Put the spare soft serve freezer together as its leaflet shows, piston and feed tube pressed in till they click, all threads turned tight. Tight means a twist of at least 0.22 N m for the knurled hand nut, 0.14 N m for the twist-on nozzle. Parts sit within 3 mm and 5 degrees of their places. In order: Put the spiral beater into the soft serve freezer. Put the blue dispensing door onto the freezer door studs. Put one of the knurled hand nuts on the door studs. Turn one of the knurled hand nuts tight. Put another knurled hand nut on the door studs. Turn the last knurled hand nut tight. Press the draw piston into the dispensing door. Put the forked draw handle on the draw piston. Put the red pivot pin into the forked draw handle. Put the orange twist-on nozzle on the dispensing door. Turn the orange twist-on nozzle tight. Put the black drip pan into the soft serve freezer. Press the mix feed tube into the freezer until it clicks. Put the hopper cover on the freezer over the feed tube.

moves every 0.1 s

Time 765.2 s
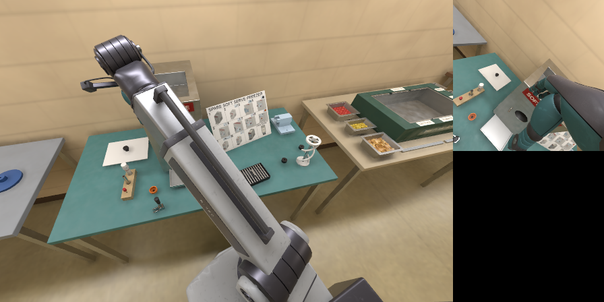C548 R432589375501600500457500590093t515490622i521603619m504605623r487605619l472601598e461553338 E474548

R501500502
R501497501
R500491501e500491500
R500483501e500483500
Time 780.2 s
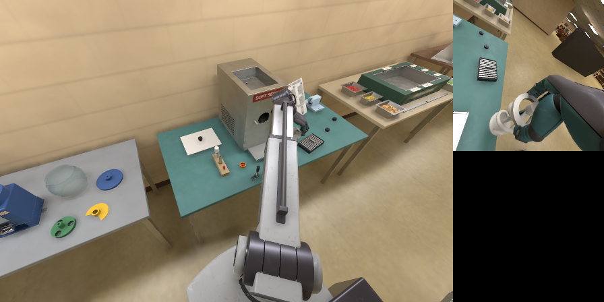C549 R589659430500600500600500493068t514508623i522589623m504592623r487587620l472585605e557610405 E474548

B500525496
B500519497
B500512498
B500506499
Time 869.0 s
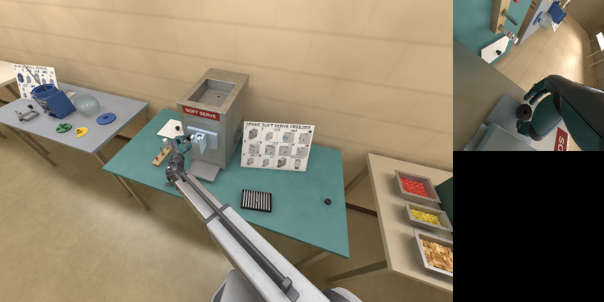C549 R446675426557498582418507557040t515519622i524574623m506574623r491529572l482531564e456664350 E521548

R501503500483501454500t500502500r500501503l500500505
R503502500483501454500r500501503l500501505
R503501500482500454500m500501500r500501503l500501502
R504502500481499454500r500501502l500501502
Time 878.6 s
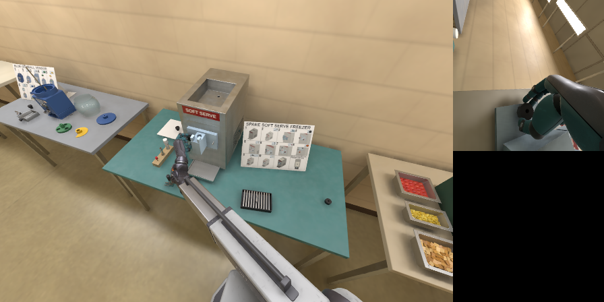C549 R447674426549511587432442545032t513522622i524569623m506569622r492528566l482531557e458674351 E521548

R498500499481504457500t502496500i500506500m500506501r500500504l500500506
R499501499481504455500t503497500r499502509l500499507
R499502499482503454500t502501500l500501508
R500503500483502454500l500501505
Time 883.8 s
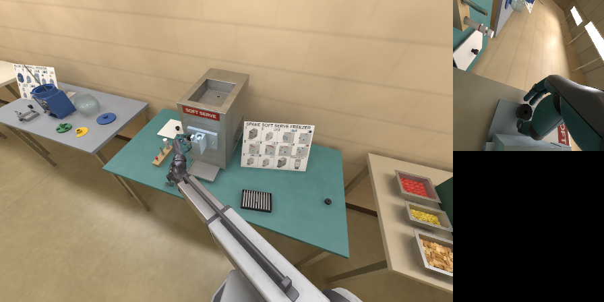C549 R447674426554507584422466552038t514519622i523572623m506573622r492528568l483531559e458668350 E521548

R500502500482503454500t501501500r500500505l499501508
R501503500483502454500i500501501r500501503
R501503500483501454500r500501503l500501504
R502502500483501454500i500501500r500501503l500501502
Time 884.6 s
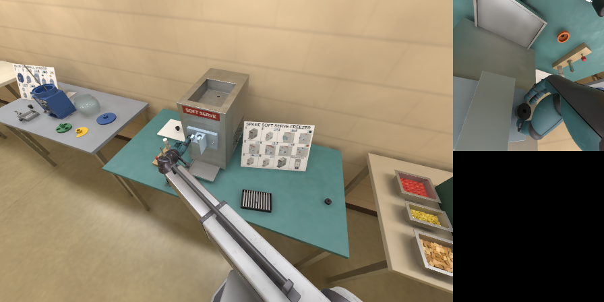C549 R447675426542478588473589535040t515520622i523575623m506575622r491531578l482532569e448655354 E521548

R505498501478499455500
R505498502479500458500
R505498502480501460500
R504498502484501468500
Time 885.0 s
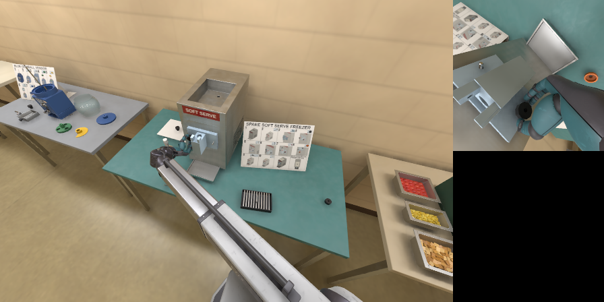C549 R448675426531483594524597509040t515520622i523575623m506575622r491531578l481532570e439652359 E521548

R503498502489502478500
R503498502494502488500
R502499501498501495500
hold
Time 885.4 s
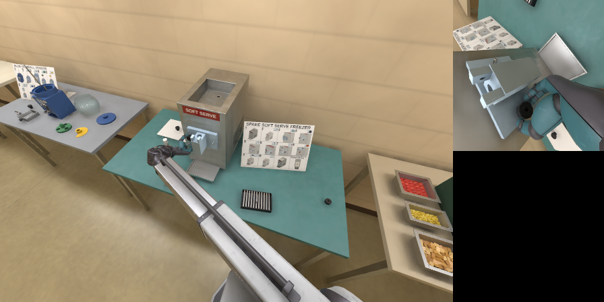C548 R457675426529487595544590498040t515520622i523575623m506575622r491531578l481532570e443652361 E521548

hold
R501499501501500502500t500502500
R501500501501500504500t500505500i500496500m501496500
R502500501502500505500t500505500i500493500m501493500
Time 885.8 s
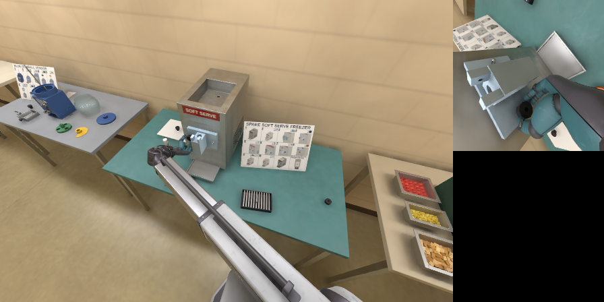C548 R456675426530487595541591499035t515523622i523573623m506572622r491531578l481532570e443652361 E521548

R502500501502500505500t500505500i500495500m500496500
R501500501502500507500t500499500i500496500m500496500
R501500501503500510500i500496500m500496500
R501500500506500518500t501506499i500499500m500499500r500500499l501500500
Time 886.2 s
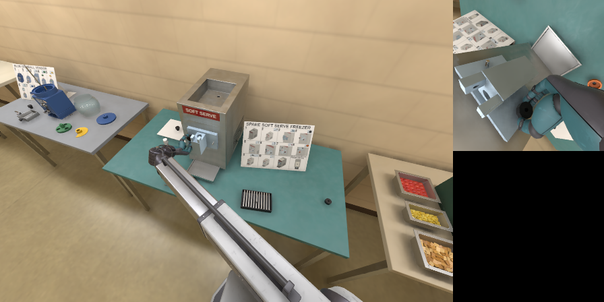C548 R456675426531487594533594503030t514523622i523567623m507567622r491531578l481532570e445651361 E521548

R500500500510500528500t502514497i500497499m500497499r501499496l501500497
R499500500514500537500t503519495i499495499m499495498l502499496
R499500501516500543500t503519494i499493499m499494498r500499496
R499501500516499546500r500499496l502499496
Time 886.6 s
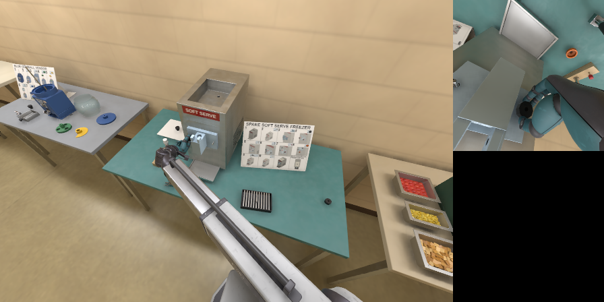C549 R448675427538486591485596521026t513525622i523566623m506565622r492530575l483531566e446649357 E521548

R499501500517499546500i499493498r500499496l501499496
R498501500517499546500t504518494i499494498r500499496l501499496
R498501500517499546500r500499496l501499496
R498500500516499545500t505519494r500499496
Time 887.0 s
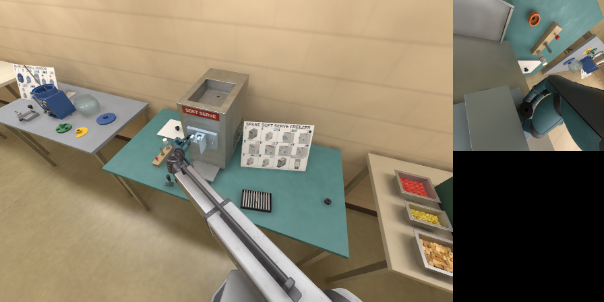C549 R448675427546491588431559542025t512525622i523566622m506565622r492529571l484530561e457654353 E521548

R498499500516499543500r500499496l500500498
R498499500516499542500r500499496
R498499500516499543500r500500496l500501499
R499498500517499545500l500501499
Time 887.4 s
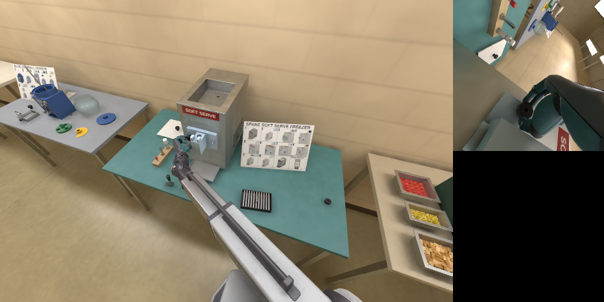C549 R447674427548501588412498548026t513525622i523566622m506565622r492528567l483530558e462663350 E521548

R500499500518499546500r500500497l500501499
R501499500518500545500r500500497
R501499500517500544500
R501500500515500537500r500501498
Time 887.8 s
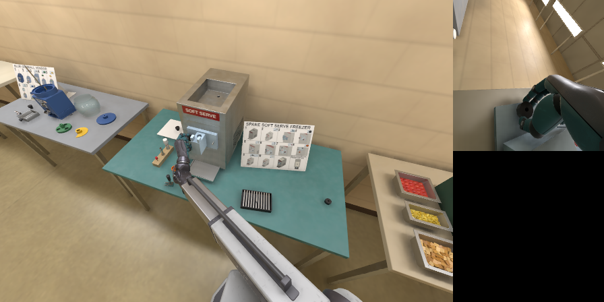C549 R448674427543511589440429538025t512525622i523566622m505565622r492528564l483531557e460675352 E521548

R501500501511500527500t505516495m500496498
R500500501507500518500t502507498i500497499m500498499r500500499
R500500501504500510500t500499500i500499500m500499500r500499500
R499500500500501499500i500501500m500501500
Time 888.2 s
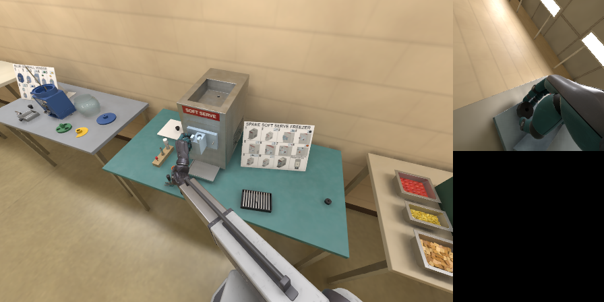C549 R448674427541512591457415530027t511524622i523567622m505566622r492528564l483531557e457680354 E521548

R499500500495501490500t501499500
R498500500489502479500i500501500m500501500
R497500499485503468500t501499500i500502500m500502500
R497500498483504461500t501496500i500504500m500504500
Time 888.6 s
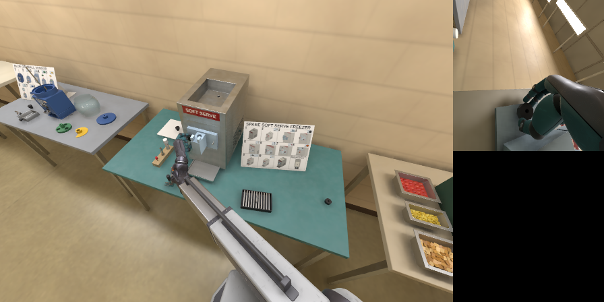C549 R447674427549511587432442545032t512522622i523569622m505569622r493528565l483531557e458674351 E521548

R497500499481504457500i500503500m500504500
R498501500481504455500i500501500m500502500
R499502500482503454500t501500500i500501500m500502500r500500503l500500505
R501503499483502454500l500500506
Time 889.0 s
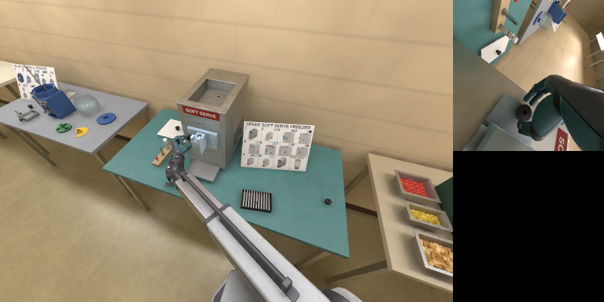C549 R446675426557497582418507557037t513519622i523571622m505572622r493528567l483531559e456664350 E521548

R502503499483502454500t501501500i500502501m501502501r499502507l500500504
R503502500483501454500t501501500i500502501m501502501r499501506l500500506
R503502500482500454500t501501500i500502500r499501504l500500506
R504502500481499454500r500501503
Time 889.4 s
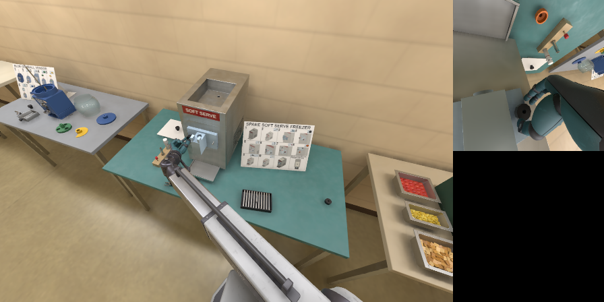C549 R447675426550481584445569548039t514520622i523574623m506574623r492529574l482531566e451657352 E521548

R505500500480499454500t501500500r500501503l500501504
R505499501479499455500
R505499502479499455500r500501502
R505498502479500458500l500501502
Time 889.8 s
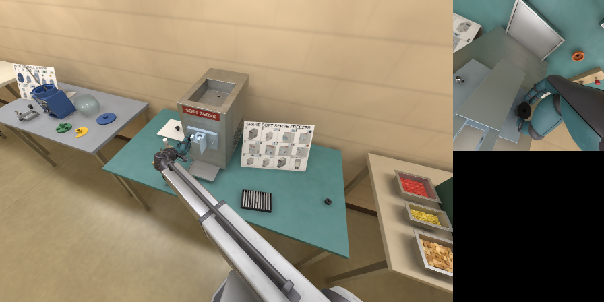C549 R448675426535480592501598521039t515520622i523574623m506574623r492530577l482531569e444653356 E521548

R505497502480501460500r500501501l500501502
R504498502483501467500
R503498502488501476500
R503498501493502487500
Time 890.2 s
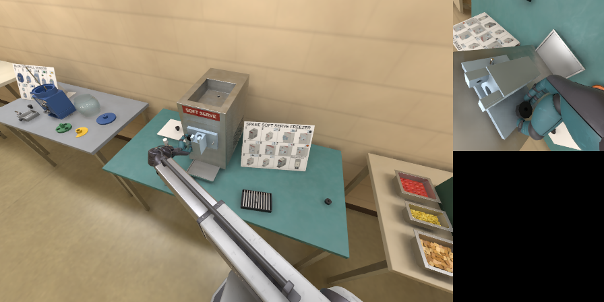C548 R456675426529487595540592501039t515520622i523574623m506574623r492531578l482532570e444652360 E521548

R502499501
R502500501500501499500
hold
Ri500501500m500499500
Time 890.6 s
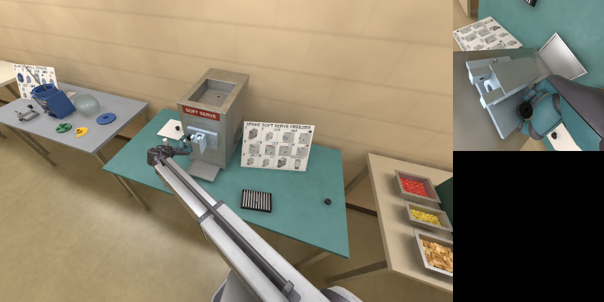C548 R456675426530487595544590498039t515520622i523574623m506574623r492531578l482532570e443652361 E521548

R501499501501500502500t500504500i500498500m500496500
R501500501501500503500t500505500i500494500m500495500
R502500501502500504500i500491500m500495500
R502500501502500505500t500499500i500497500m500495500
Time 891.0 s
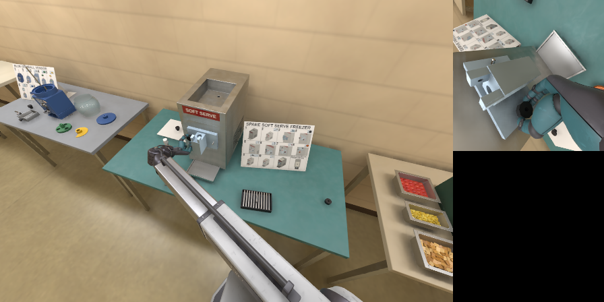C548 R456675426530486594540591500031t515523622i523568623m506569623r492531578l482532570e443652361 E521548

R501500500502500506500i500497500m500496500
R501500500502500507500t501508498m500497499r500500499
R501500501505500514500t502518496i499494499m500493497r500499496l501499497
R500500501508499522500t502519495i499493499m500492497l502499496
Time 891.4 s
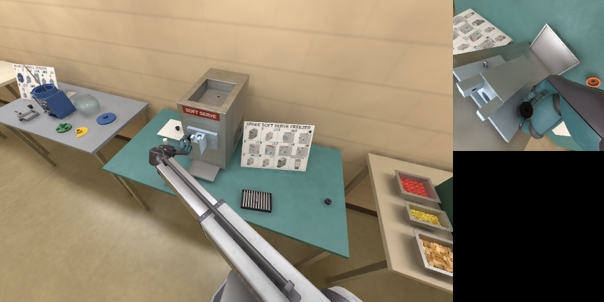C549 R449675427532486594525597506027t514524622i523566623m506566622r492531576l482531568e438651361 E521548

R500500500510499528500t503521493i499491497m499491496r500499496
R500500501511500530500t503524491i499489497m499489495r500499496l502500496
R500500501511500531500t504528490i498488497m499487495r500499496l501499496
R500500500511499531500t504531487i498486496m500486494r500499496l501499496
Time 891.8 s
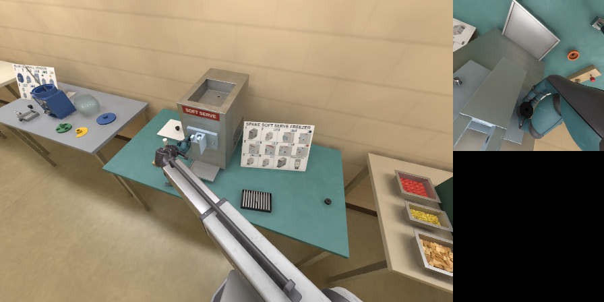C549 R448675427538486591482596522026t515525622i523566622m506566622r492530572l483530563e445649358 E521548

R500500500511499531500t504534485i498484495m499484493r500499496l501499496
R499500500511499531500t505534485r500499496
R499500500511499531500r500499496l500500498
R499500500512500531500r500499496l500501498
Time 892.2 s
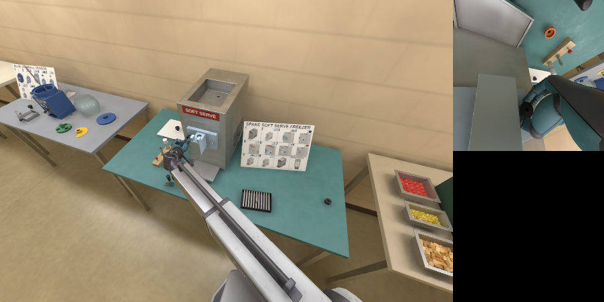C549 R448675427543490590443574536025t514525622i524565622m505566622r492528568l483530559e454651354 E521548

R499500500512500531500
R499500500512499531500r500500497l500501499
R499500500512499531500
R498499500512499532500
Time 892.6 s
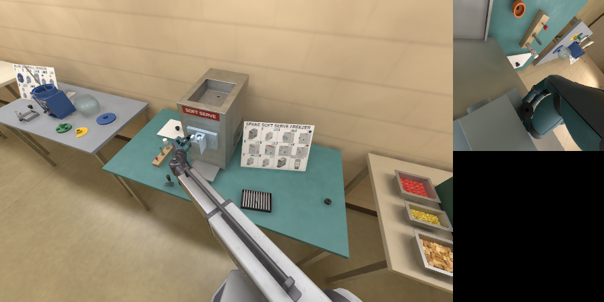C549 R448675427547495588418535546025t512525622i524564622m505566622r492528565l483531557e460656351 E521548

R499498500512499532500r499501498l501500500
R499498500512500531500
R500498501510500527500t510533485i497487496r500501498
R501498500509499522500t512532486m501485493
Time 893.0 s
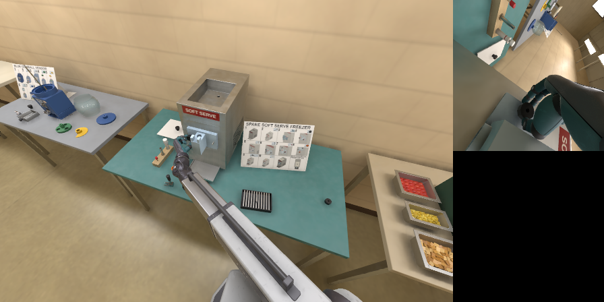C549 R448675427548502588412493548023t506526621i525563622m505566622r492529564l483531557e463663350 E521548

R501498500507499514500t515530487i496489497m501486494
Rt517529488
R501500500501500502500m499487495
Rt518527489m499488495
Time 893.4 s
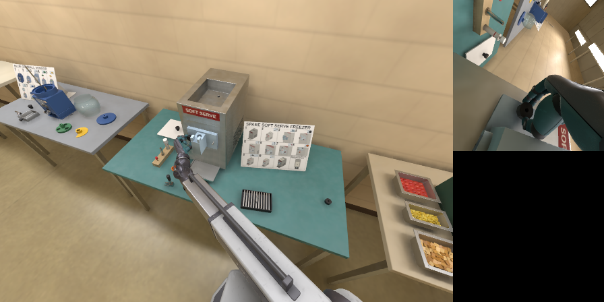C549 R448674427547503588413483547023t507527621i523564622m507565622r493529564l483531557e463666350 E521548

Ri498489497
Rt515524491i498490497m499490496
Rt508511498i499495499m499495499r500500499
Rt499500500i500501500m500501500r500500501
Rr499500500
Rt501500500i500501500m500501500r500500499
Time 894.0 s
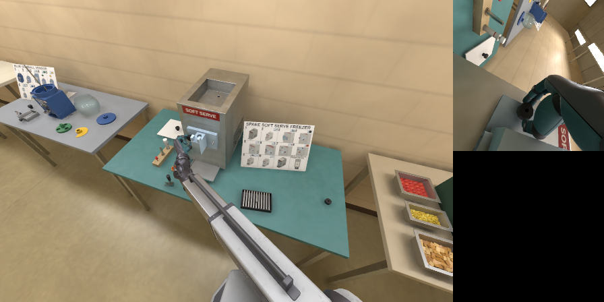C549 R448674427547503588413483547027t505525621i523566622m507567622r492529565l483531557e463666350 E521548

Rt501500500i500501500m500501500r500500499
Rt502499500i500502500m500502500
Rt503494500i500506501m500506500r500500502l500500502
Rt507490500i500510500m500510500r499500503l500499505
Rt509491500m500507500r499501509l499501507
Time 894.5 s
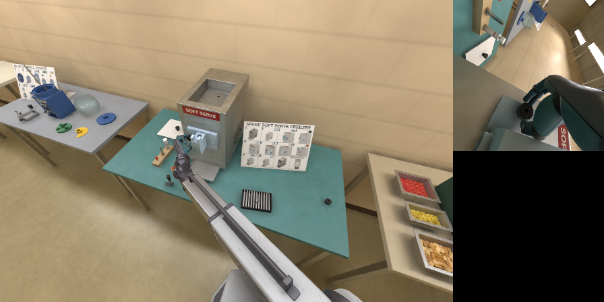C549 R448674427547502588413483547038t509520621i523572623m507573622r493529567l483530559e463666350 E521548

R502499501t509493500l500500505
Rt507495500i500501500r499502506l500502508
Rt505495501r499502505l500502507
Rr500501503l500501503
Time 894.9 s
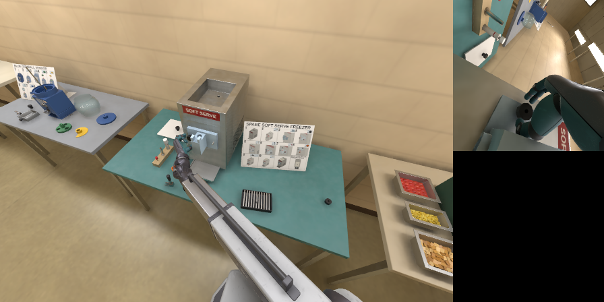C548 R455674426548502588414483547044t518518621i523577623m507576622r491531576l482532567e470666349 E521548

Rl500501502
Rt500496500l500500502
Rt499496500
Rt498497500
hold
Rt497497500
Rt497498500
Rt497498500
Rt497499500
hold
Rt498500499
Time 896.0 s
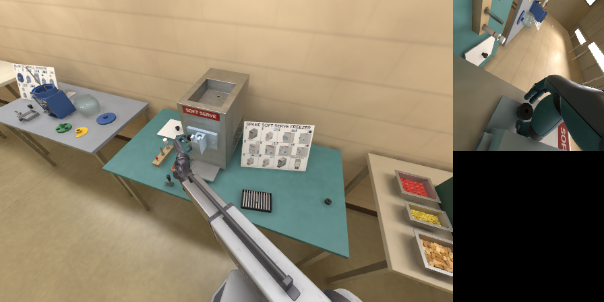C548 R455674426548502588414482547044t515517622i523576623m507576622r492531578l482532570e470666349 E521548

R498500493
R493500481
R487500468
R483501458499501500500t500497501i500503501m500503501
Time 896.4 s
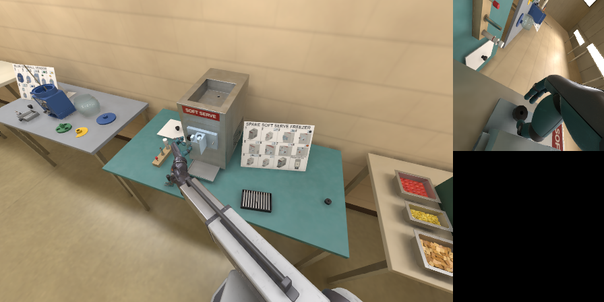C549 R444675420547502588413483547044t514517621i523576623m507576622r492531578l482532570e460666343 E521548

R491506454497503500500t501495501i500506500m500506500
R507512454494506500500t501496501
R523516457491508501500
R534517463489510502500
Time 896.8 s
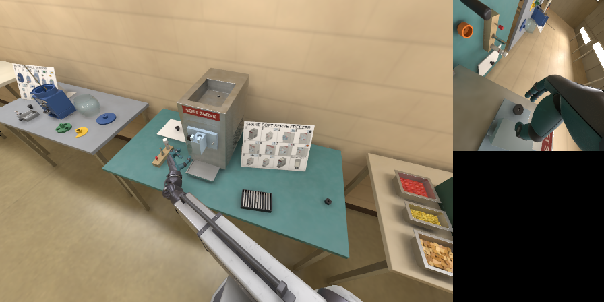C549 R446679400553509584417486554054t515513622i523582623m507582622r492531578l482532570e460666326 E521548

R541517469488512503500
R545516474488513503500
R548514481488513504500
R552513485488514506500
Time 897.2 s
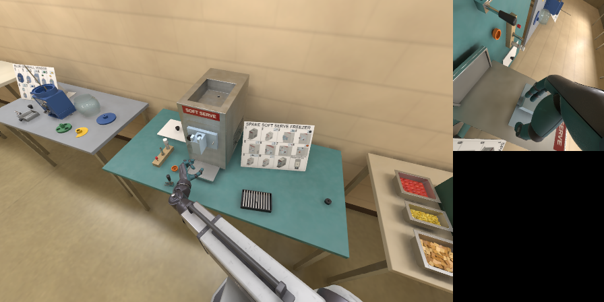C549 R464687388565525572427492568055t515513622i523582623m507582622r492531578l482532570e469663317 E521548

R553511490489515507500
R555510494489516508500
R555509497490516509500
R556507499491516510500
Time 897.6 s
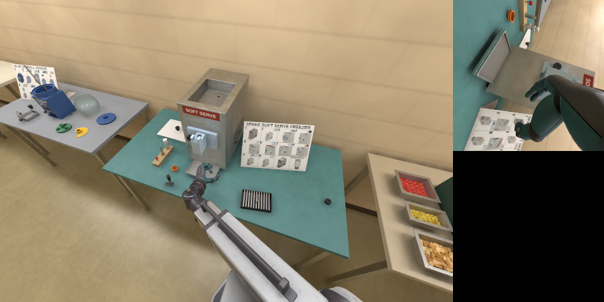C549 R486692384574542552444496583055t515513622i523582623m507582622r492531578l482532570e481659317 E521548

R557506501492516510500
R558506503493517510500
R557506505494517511500
R557505505495517511500
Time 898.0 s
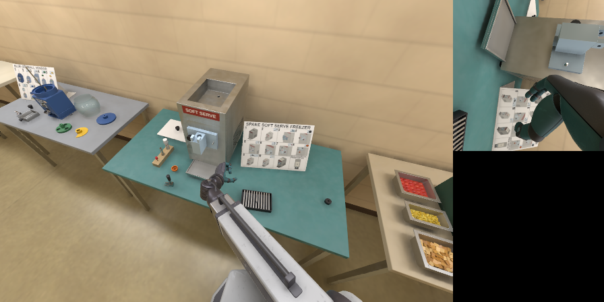C549 R510695384576558530465498594055t515513622i523582623m507582622r492531578l482532570e496655323 E521548

R558504505496517511500
R557503506497517511500
R557503506498517511500
R558503505499516511500
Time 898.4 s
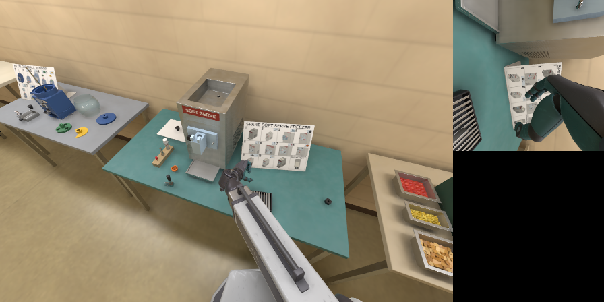C549 R533698385570571508489499599055t515513622i523582623m507582622r492531578l482532570e512652331 E521548

R559503504499516511500
R559503504499516511500
R559503503500516511500
R558503502500515510500
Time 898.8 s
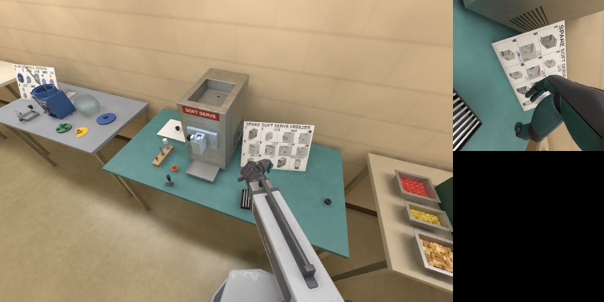C549 R554699385559580494509500600055t515513622i523582623m507582622r492531578l482532570e531649337 E521548

R559503500500514510500
R559503499501514509500
R559504498501514509500
R558505496501513509500
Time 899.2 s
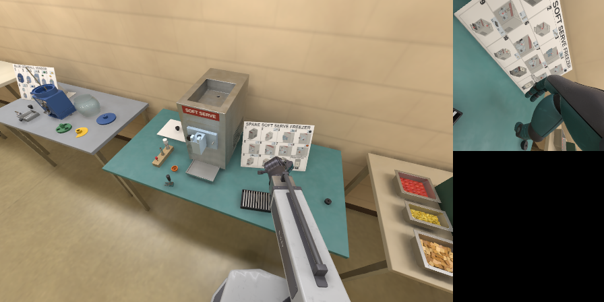C549 R581701384542589483532503595055t515513622i523582623m507582622r492531578l482532570e552648341 E521548

R558505494501511509500
R557506492501511509500
R558507491501510509500
R557507489502509510500
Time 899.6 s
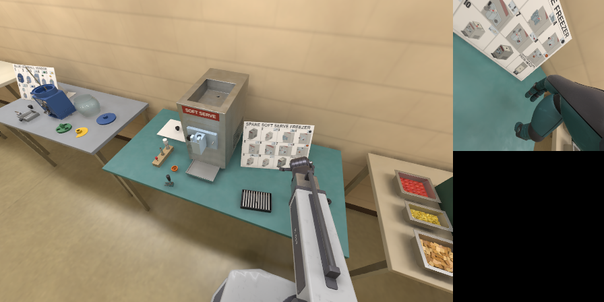C549 R604704380526594479546508589055t515513622i523582623m507582622r492531578l482532570e575647342 E521548

R556508487502508509500
R555510486502507509500
R555512484502505509500
R554513483503504510500
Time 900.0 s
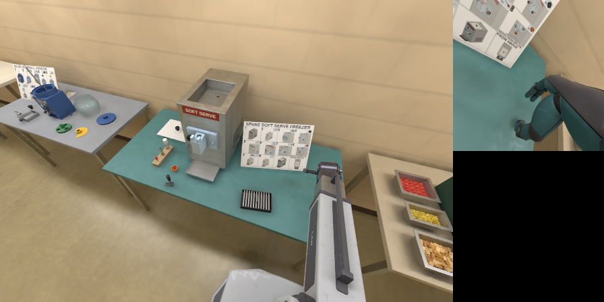C549 R626709374510597480553512584055t515513622i523582623m507582622r492531578l482532570e598649338 E521548

R553516481503501510500
R550519481504498509500
R542519483505496507500
R532517487505495506500
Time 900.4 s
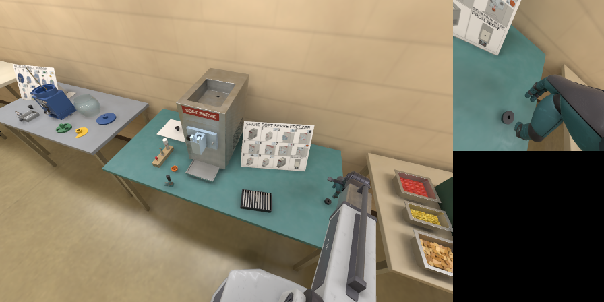C549 R646716367496599485550515586055t515513622i523582623m507582622r492531578l482532570e621655330 E521548

R519512492503496504500
R508505497
hold
hold
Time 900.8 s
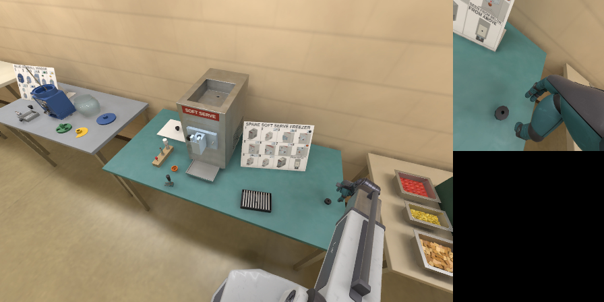C549 R651719365493599488546514588055t515513622i523582623m507582622r492531578l482532570e628658327 E521548

hold
hold
R500500500
R499500500
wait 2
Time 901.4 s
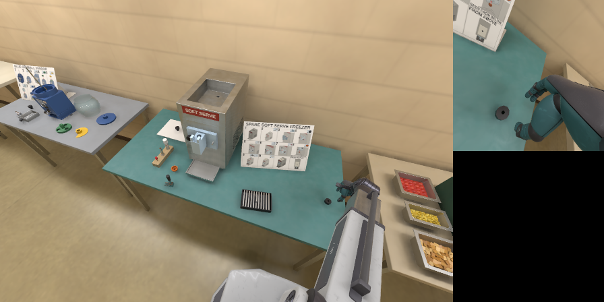C549 R650719364493599488546514588055t515513622i523582623m507582622r492531578l482532570e628658327 E521548

hold
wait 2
R493511501t500501500i500498501
R486522502t500508499i500495500m499497500r500500499
R483530502t500502500i500498500m499499501r499500500
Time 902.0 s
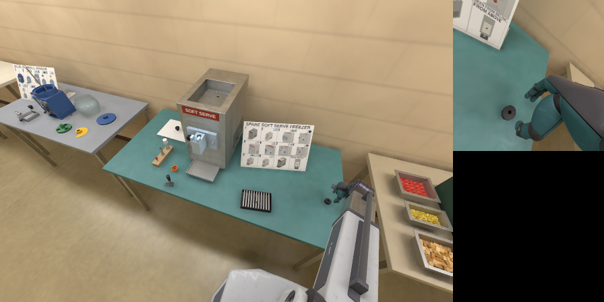C549 R646725365493599488546514588048t515517622i523579623m506581622r492531578l482532570e625662328 E521548

R484533502t500504499i500501500m500498500
R489530500500501500500t501516497i500494500m500491499r500499496l501500498
R495523498t500498500i500499500m500499500r500500499l500501501
R499512499t500505499i500494499m500495499r500500498l501500499
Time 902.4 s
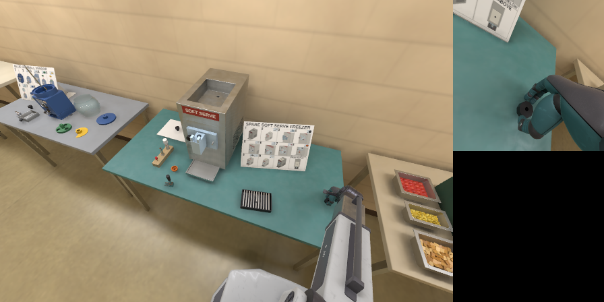C549 R643735365493599488547514587036t516525620i523576623m506576622r491531577l482532569e621672328 E521548

Rt499489502i500504500m500504501r500500501l500501502
Rt500493501r500500501
R500500500
Rt500503500i500497500m500498500
